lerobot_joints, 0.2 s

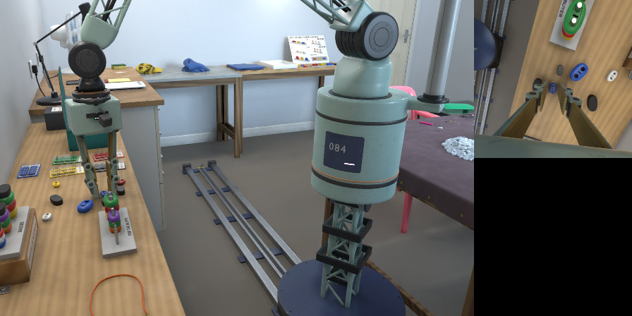R joints 34 53 98 0 29 -100, 703 -455 26, 0 0 -100, 91 -40 0, 30. Torso joints 222. Base. Camera 1313 403 485, -77 -53 -35, -57 82 0
{"j1.pos": 34.1, "j2.pos": 53.1, "j3.pos": 98.2, "j4.pos": 0.2, "j5.pos": 28.6, "j6.pos": -100.4, "grip.pos": 17, "t1.pos": 222.5, "forward.pos": 0.0, "left.pos": 0.0, "turn_left.pos": 0.0}

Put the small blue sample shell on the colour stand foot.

{"j1.pos": 34.0, "j2.pos": 52.9, "j3.pos": 98.7, "j4.pos": -0.2, "j5.pos": 27.9, "j6.pos": -100.0, "grip.pos": 6, "t1.pos": 222.5, "forward.pos": 0.0, "left.pos": -0.1, "turn_left.pos": 0.0}
